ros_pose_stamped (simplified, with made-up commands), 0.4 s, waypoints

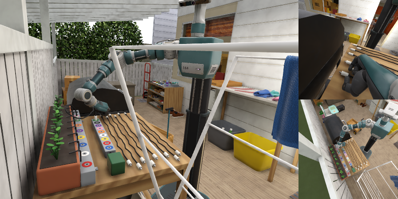R 382 -442 18, -24 -38 -89, -90 43 7, 10, tips 18 29 106, 17 65 108, 7 43 74, -10 40 67, -21 39 59. Base. Camera 1053 484 421, -76 -61 -25, -64 77 6
pose: {position: {x: 0.3816, y: -0.4415, z: 0.0177}, orientation: {x: 0.527, y: -0.818, z: 0.095, w: 0.210}}
gripper: {position: 0.0098}
thumb: {thumb_x: 0.0177, thumb_y: 0.0292, thumb_z: 0.1064}
index: {index_x: 0.0175, index_y: 0.0647, index_z: 0.1079}
middle: {middle_x: 0.0066, middle_y: 0.0432, middle_z: 0.0742}
ring: {ring_x: -0.0099, ring_y: 0.0401, ring_z: 0.0665}
little: {little_x: -0.0213, little_y: 0.0388, little_z: 0.0592}
base: {forward: 0.0000, left: 0.0000, turn_left: 0.000}

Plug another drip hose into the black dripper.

pose: {position: {x: 0.3760, y: -0.4488, z: -0.0053}, orientation: {x: 0.535, y: -0.809, z: 0.065, w: 0.235}}
gripper: {position: 0.0096}
thumb: {thumb_x: 0.0173, thumb_y: 0.0287, thumb_z: 0.1060}
index: {index_x: 0.0174, index_y: 0.0642, index_z: 0.1078}
middle: {middle_x: 0.0066, middle_y: 0.0433, middle_z: 0.0744}
ring: {ring_x: -0.0100, ring_y: 0.0400, ring_z: 0.0664}
little: {little_x: -0.0210, little_y: 0.0388, little_z: 0.0592}
base: {forward: -0.0001, left: 0.0001, turn_left: 0.000}
